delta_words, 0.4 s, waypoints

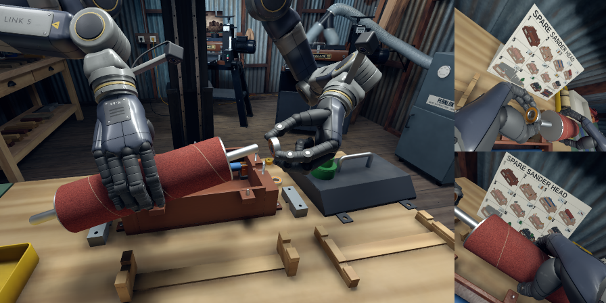R -115 226 308, 18 98 3, 26 -2 -97, 66, tips 13 9 125, 21 90 127, 4 90 125, -12 91 122, -28 99 105. L 83 180 342, -96 21 -18, -26 -49 83, 26, tips 14 -25 124, 24 -66 126, 6 -67 126, -10 -43 56, -22 -42 51. Base. Camera 397, 0 48 88, 100 0 0

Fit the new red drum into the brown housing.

R left 1 up 6 away 5 tipaway 0 close 15t504550485i500479500m500480497r501491500l500500500 L left 1 up 2 away 5 tipaway 0 close 15t504470489i497516495m500515494r500500500l500500500 B422500502
